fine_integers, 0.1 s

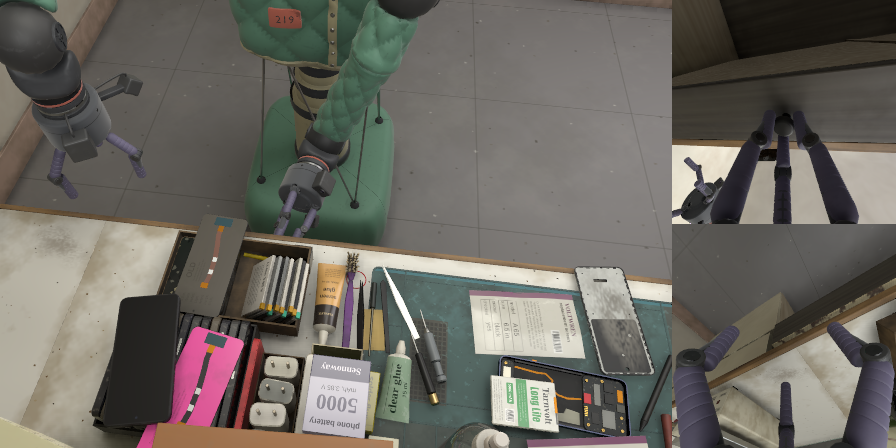R 609 -245 179, 0 0 -100, 0 100 0, 102. L 622 19 44, 98 -18 0, 17 93 -32, 25. Camera 1052 155 814, -53 -5 -85, -12 99 1
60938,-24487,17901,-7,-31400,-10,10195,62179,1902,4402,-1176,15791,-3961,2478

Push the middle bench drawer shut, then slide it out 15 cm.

60959,-24479,17876,-5,-31406,-7,10197,64386,1844,4431,-1174,15790,-3942,0
